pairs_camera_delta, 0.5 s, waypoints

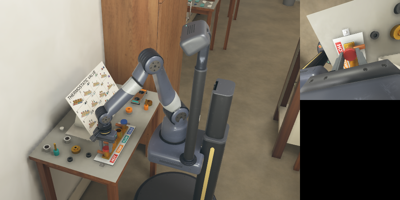R -225 251 1598, -3 81 59, -96 -19 21, 37. Base. Camera 1218, 3 -81 -59

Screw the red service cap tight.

position x=+1 y=+1 z=+1 rotation rx=-1.4 ry=+47.3 rz=+34.7 grip=-9 | base forward=+0 left=+0 turn_left=+0.0
